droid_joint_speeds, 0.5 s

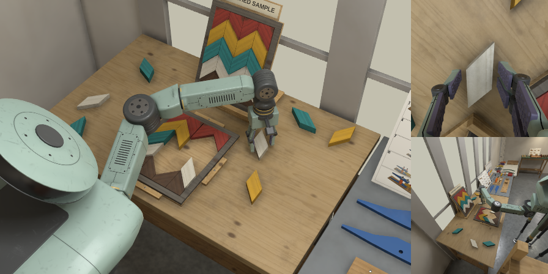R joints -28 103 87 77 78 95 84, 810 -121 886, 0 -1 -100, -72 69 0, 56. Torso joints 588. Base. Camera -202 -659 2177, 54 40 -74, 57 -82 -3

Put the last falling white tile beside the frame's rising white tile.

[0.00, -0.01, 0.01, 0.01, 0.01, -0.01, 0.00, 0.68, 0.000, 0.000, 0.000, 0.000]
